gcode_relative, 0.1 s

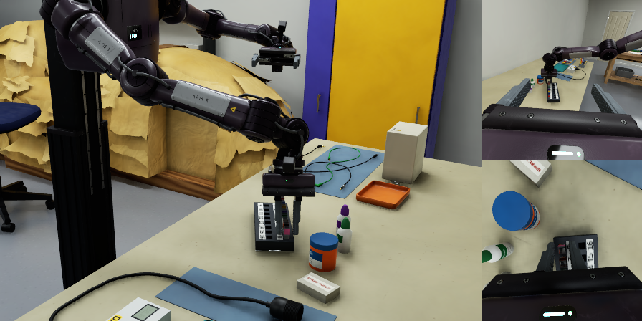R 681 -289 49, 11 -28 -95, -93 -38 0, 25. L 482 172 332, 24 -97 -8, -97 -24 -1, 110. Camera 965 -1260 555, -36 87 -33, 92 38 2

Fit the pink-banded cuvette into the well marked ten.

T1 G91 G1 X-0.3 Y0.1 Z-0.3 A0.0 B0.0 C-0.2 S18.0
